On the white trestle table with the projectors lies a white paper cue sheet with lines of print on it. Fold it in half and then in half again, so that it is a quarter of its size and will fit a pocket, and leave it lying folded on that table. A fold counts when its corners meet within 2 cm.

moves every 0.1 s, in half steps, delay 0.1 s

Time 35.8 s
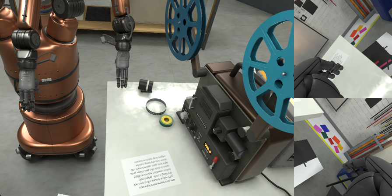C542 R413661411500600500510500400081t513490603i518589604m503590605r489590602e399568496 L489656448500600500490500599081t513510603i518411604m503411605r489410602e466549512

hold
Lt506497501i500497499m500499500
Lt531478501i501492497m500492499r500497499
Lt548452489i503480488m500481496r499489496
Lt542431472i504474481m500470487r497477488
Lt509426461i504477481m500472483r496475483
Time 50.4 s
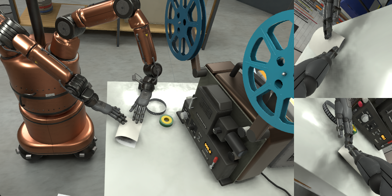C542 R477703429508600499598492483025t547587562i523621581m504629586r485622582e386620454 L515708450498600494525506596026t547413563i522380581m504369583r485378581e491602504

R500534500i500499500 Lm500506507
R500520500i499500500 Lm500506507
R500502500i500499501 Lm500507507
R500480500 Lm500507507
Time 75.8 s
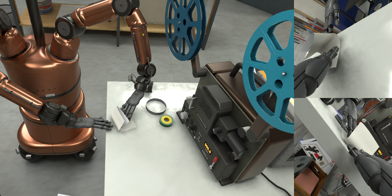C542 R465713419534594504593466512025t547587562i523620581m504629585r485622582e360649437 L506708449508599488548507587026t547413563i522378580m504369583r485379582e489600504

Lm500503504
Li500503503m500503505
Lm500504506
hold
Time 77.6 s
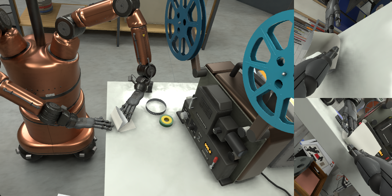C542 R465713419534594504593466513025t547587562i523620581m504629585r485622582e360650437 L506708448507599486548509587025t547413563i523380582m503371585r485379582e490601504

Lm500508508
hold
Lm500508509
R501500502500502500500 Li502502503m500509509
R502500514500512500500
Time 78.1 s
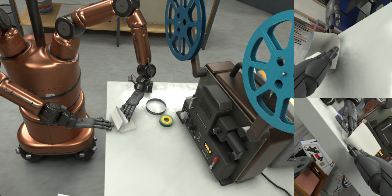C542 R465713419534594504593466513025t547587562i523620581m504629585r485622582e360650437 L506708448507599486548509587025t547413563i523380581m504371585r485379582e490601504

R503498529500522500500
R505498535500526500500
R509498533500524500500 Li501502502m500509509
R513496523500516500500
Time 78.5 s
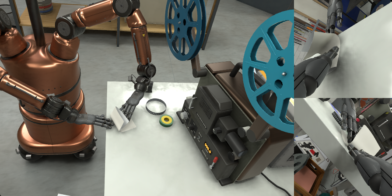C542 R465713424534594500594466500025t547587562i523620581m504629585r485622582e360642437 L506708448507599485548509587025t547413563i523380582m503371585r485379582e490601504

R516494513 Li500502502
R516490507
R517484504 Lm500509510
R517484506i499500500
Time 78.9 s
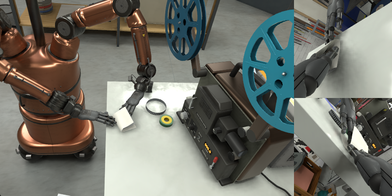C542 R468712428534594497594466493025t547587562i523620581m504629585r485622582e365636438 L506708448507599485548509587025t547413563i523380582m503371585r485379582e490601504

R517488506 Lm501510510
R512494504
hold
hold
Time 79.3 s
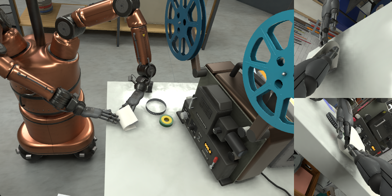C542 R471709429534594497594466493025t547587562i522620581m503629585r485622582e368634440 L506708448507599485548510587025t547413563i523380582m503371585r485379582e490601504

Li500502501
Ri500500501
R504500500 Li500501501
R510498503 Li500501501m501510510
R513498505
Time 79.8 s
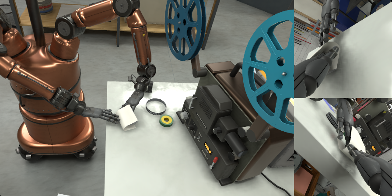C542 R472709429534594497594466493025t547587562i522621581m503629585r485622582e368634440 L506708448507599485548510587025t547413563i523381582m503371585r485379582e490601504

R515500505 Li500500501m501511510
R515502505
R515502505i500500499
R510502504 Li499501501
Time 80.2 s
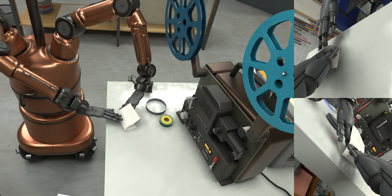C542 R475709430534594498594466493025t547587562i522620582m503629585r485622582e371634441 L506708448507599485548510587025t547413563i523380582m503371585r485379582e490601504

R505500502
Ri501501499
hold
Lm502511511
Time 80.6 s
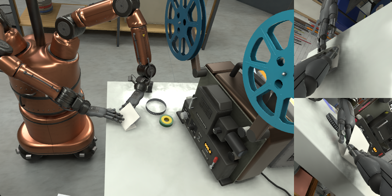C542 R476709431534594498594466493025t547587562i522621581m503629585r485622582e372634442 L506708448507599485548509587025t547413563i523380582m503371585r485379582e490601504

hold
Li499501500
hold
hold
